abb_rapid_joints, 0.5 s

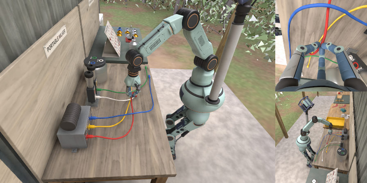R joints -38 31 90 -5 54 37, 422 331 985, 0 0 -100, 100 6 0, 2, tips 0 -11 148, 6 6 146, -5 6 145. Torso joints 288. Base. Camera 291 1057 1607, 10 -77 -63, -98 -20 8
MoveAbsJ [-37.7,31.1,89.9,-5.4,53.5,37.2], vmax, fine, tool0;
g_MoveTo 1.9;
Set_thumb [0.0,-11.1,147.8];
Set_index [5.8,5.8,146.3];
Set_middle [-4.8,5.8,145.5];
Set_torso [287.8];
Set_base [0.0,0.0,0.0];

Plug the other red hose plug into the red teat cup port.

MoveAbsJ [-25.1,35.1,83.4,-3.6,55.4,18.9], vmax, fine, tool0;
g_MoveTo 2.2;
Set_thumb [0.0,5.5,139.2];
Set_index [-8.6,-4.6,136.0];
Set_middle [9.4,-5.7,134.8];
Set_base [0.1,0.0,0.0];
